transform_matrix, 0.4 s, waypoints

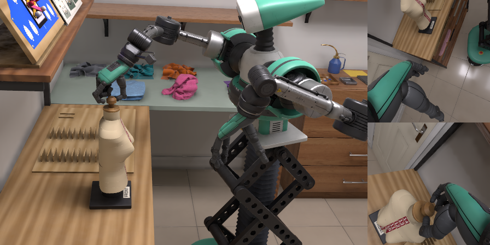R 584 38 352, 3 -8 -100, 96 27 0, 21, tips 17 22 106, 17 72 107, 6 44 74, -10 40 66, -22 39 60. L 338 494 362, -23 27 -93, -60 72 36, 96, tips 15 12 123, 21 -106 124, 4 -106 125, -13 -107 122, -28 -104 102. Base. Camera 843 1387 910, -32 -85 -41, -94 33 6
right matrix: -0.268 0.963 0.025 0.584 0.960 0.270 -0.079 0.038 -0.083 0.003 -0.997 0.352; gripper: 0.021; thumb: 0.017 0.022 0.106; index: 0.017 0.072 0.107; middle: 0.006 0.044 0.074; ring: -0.010 0.040 0.066; little: -0.022 0.039 0.060
left matrix: -0.769 -0.596 -0.231 0.338 -0.640 0.720 0.271 0.494 0.005 0.356 -0.935 0.362; gripper: 0.096; thumb: 0.015 0.012 0.123; index: 0.021 -0.106 0.124; middle: 0.004 -0.106 0.125; ring: -0.013 -0.107 0.122; little: -0.028 -0.104 0.102
base: 0.000 0.000 0.000

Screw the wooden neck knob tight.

right matrix: -0.268 0.963 0.025 0.584 0.960 0.269 -0.073 0.038 -0.077 0.005 -0.997 0.354; thumb: 0.017 0.023 0.106; middle: 0.006 0.043 0.074; little: -0.021 0.038 0.059
